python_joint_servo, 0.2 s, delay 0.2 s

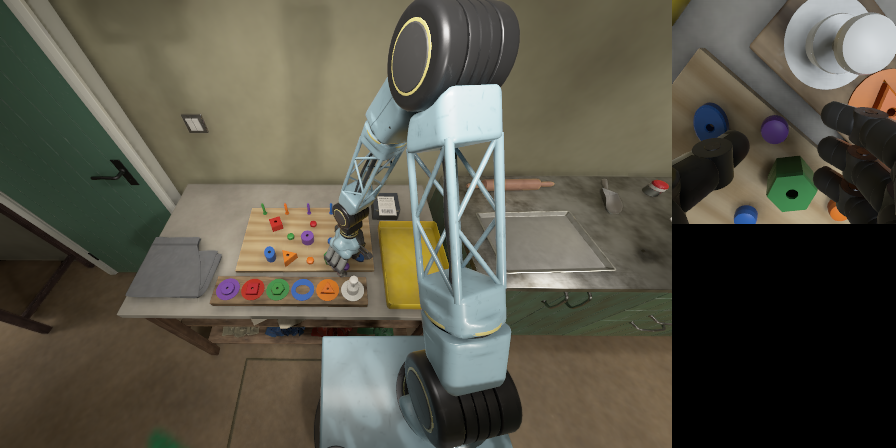R joints -10 35 11 132 -20 16 -92, 497 160 94, -2 1 -100, -65 76 2, 55, tips 0 -40 176, 30 37 178, 0 38 178, -30 38 178. Torso joints 629. Base. Camera 17 202 924, 62 0 -78, -1 -100 0
arm.servo_j([-0.174, 0.604, 0.190, 2.302, -0.346, 0.275, -1.606])
arm.gripper.move(0.055)
arm.move_thumb(0.000, -0.040, 0.176)
arm.move_index(0.030, 0.037, 0.178)
arm.move_middle(0.000, 0.038, 0.178)
arm.move_ring(-0.030, 0.038, 0.178)
torso.move(0.629)
base.move(0.000, 0.000, 0.000)

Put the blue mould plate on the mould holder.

arm.servo_j([-0.012, 0.664, 0.236, 2.203, -0.422, 0.329, -1.778])
arm.move_middle(0.000, 0.038, 0.177)
torso.move(0.630)
